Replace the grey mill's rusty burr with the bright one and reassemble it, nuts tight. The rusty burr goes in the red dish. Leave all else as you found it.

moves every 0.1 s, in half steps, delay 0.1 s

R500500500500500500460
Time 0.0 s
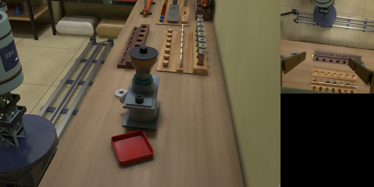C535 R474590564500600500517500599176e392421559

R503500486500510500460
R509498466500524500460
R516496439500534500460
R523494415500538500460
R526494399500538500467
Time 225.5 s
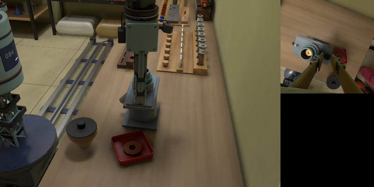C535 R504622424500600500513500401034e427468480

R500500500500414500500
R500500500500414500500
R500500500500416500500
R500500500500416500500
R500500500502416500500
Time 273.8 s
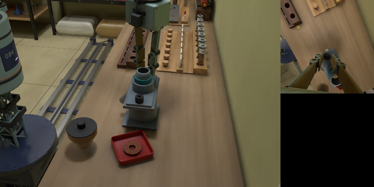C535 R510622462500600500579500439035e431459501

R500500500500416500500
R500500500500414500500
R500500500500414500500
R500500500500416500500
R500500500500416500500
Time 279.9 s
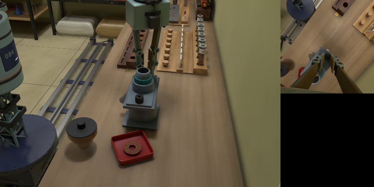C535 R510622462500600500595500530024e431459501

R500500500500584500500
R500500500500584500500
R500500500500584500500
R500500500500586500500
R500500500500586500500
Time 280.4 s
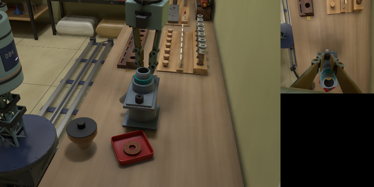C535 R510622462500600500590500457025e431459501

R500500500500586500500
R500500500500586500500
R500500500500586500500
R500500500500582500500
R500500500500554500500
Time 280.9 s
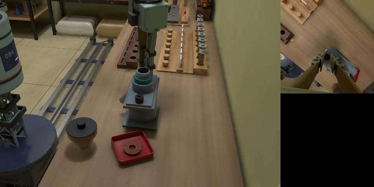C535 R510622462500600500536500407025e431459501

hold
R500500500500506500500
hold
hold
R500500500500502500511
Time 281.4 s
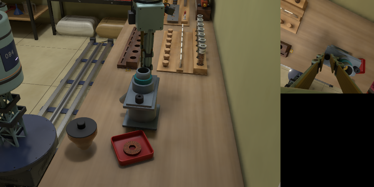C535 R510622462500600500514500401025e431459501

hold
hold
hold
hold
hold
R500476500
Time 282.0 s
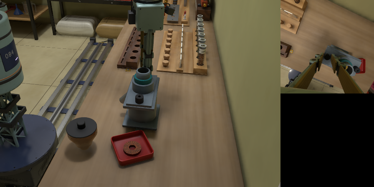C535 R510622462500600500513500401036e431459501

R498450500
R494420494
R487412481500498500540
R466432459500496502540
R443460436500492502540
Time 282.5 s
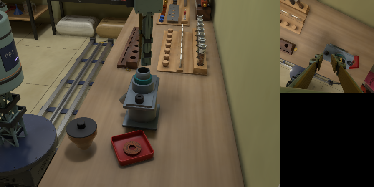C535 R508606460501600500514499401036e424452503

R429490417502490500540
R423504411502490500540
R423522411500490502540
R427536415498490502536
R427542417498490502500
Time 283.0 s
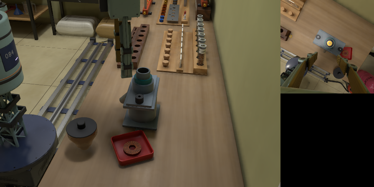C535 R489606439501600501522500403098e413448493

R427546417498490502500
R429548417498490502500
R429548417498490502500
R429544419498490502500
R433544423498490502500
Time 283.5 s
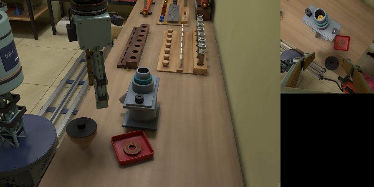C535 R471618417500600501531501405112e408453477

R448534440496492502500
R464524457496494502500
R483512479
hold
R500500502
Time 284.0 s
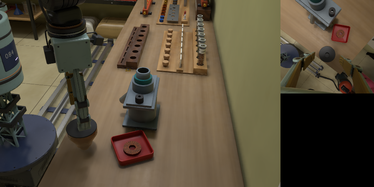C535 R460625405500600501537501407112e403458467

hold
R500504500
R500518500
R500540500
R500566500
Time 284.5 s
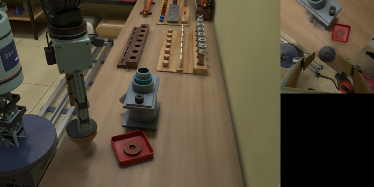C535 R460627406500600500536500407112e404458467

R500582500
R500578500
R500558500
R500538500
R500526500
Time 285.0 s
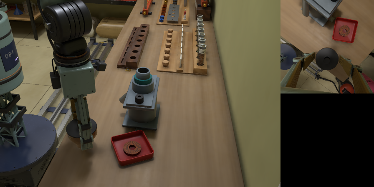C535 R461644406499600500536501407112e410468461

R500514500
hold
R500500500
R500500500500500498472
hold
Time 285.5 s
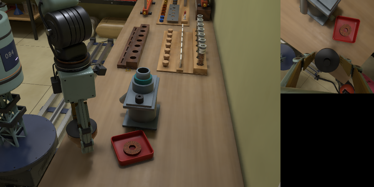C535 R461647406500600500536500407112e411470460

hold
hold
hold
R500500500500500500492
hold
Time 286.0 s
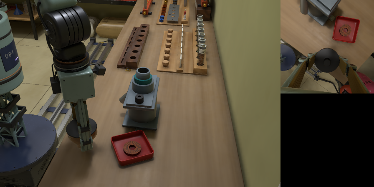C535 R461647406500600500536500407088e411470460

hold
R504478504500500500504
R512454508
R529426523
R547418538
R560414550
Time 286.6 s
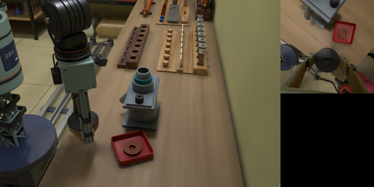C535 R463639408501600500536499407088e409465464

R564416555
R566418555
R564418553
R564418553
R566418553
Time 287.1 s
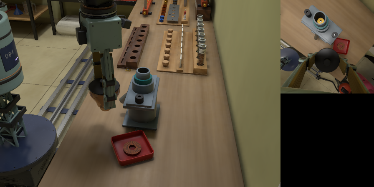C535 R479617421500600499536499407088e412455479

R566418553502500500500
R568424555
R574442559
R576460561
R564486551
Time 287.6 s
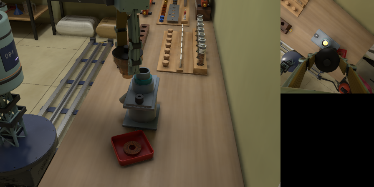C535 R497597435499600499536500407088e415450492

R545502536
R521508517
hold
hold
hold
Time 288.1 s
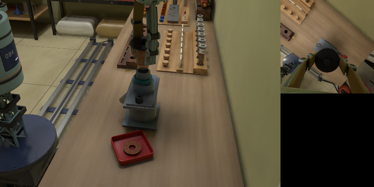C535 R507596443499600500536500407088e420452496

R500508500
R500516500
R500520500
R500514500
R500508500
